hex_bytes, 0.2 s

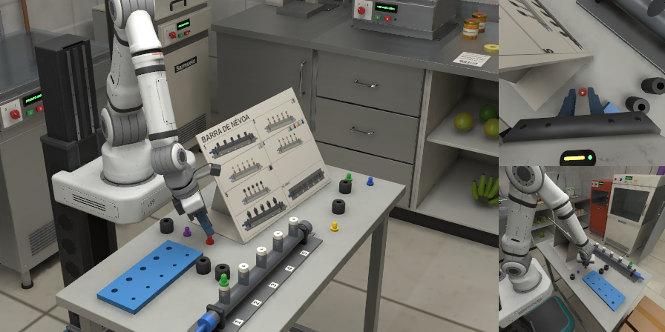R -109 940 1485, 38 92 9, 23 0 -97, 23. Camera 987, 0 46 89, 100 1 0

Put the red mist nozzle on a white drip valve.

7D57FF865800800800CAD
